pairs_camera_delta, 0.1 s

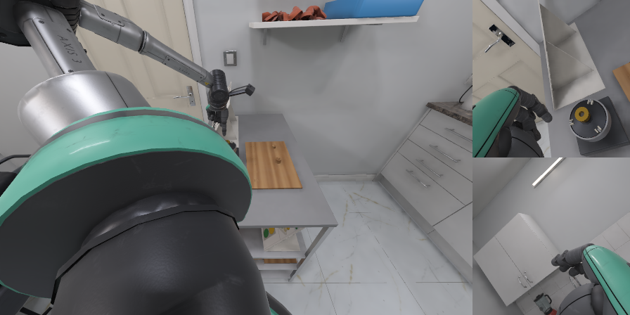R 551 -16 -120, 47 -61 64, 79 -3 -62, 96, tips 15 -12 123, 21 106 124, 4 106 125, -13 107 122, -28 104 102. L -56 -123 653, 2 77 64, 22 62 -75, 40, tips 15 -9 124, 15 -84 125, 6 -44 74, -10 -41 66, -22 -39 59. Base. Head 63 40. Camera 569, -3 -76 -65

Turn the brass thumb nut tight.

done
